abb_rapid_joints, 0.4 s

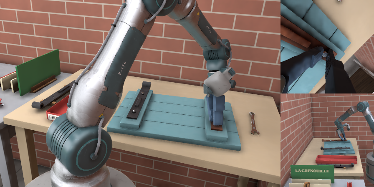R joints 33 26 100 -19 65 -141, 406 -336 57, -31 -16 -94, -83 -43 34, 12. Torso joints 29. Base. Camera -460 -280 518, 88 23 -41, 27 -96 4
MoveAbsJ [33.3,26.2,100.3,-19.4,64.9,-140.6], vmax, fine, tool0;
g_MoveTo 12.0;
Set_torso [29.1];
Set_base [0.0,0.0,0.0];

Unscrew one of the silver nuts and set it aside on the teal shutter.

MoveAbsJ [32.8,24.1,103.3,-21.9,60.9,-150.1], vmax, fine, tool0;
g_MoveTo 16.0;
Set_base [0.1,-0.1,0.0];
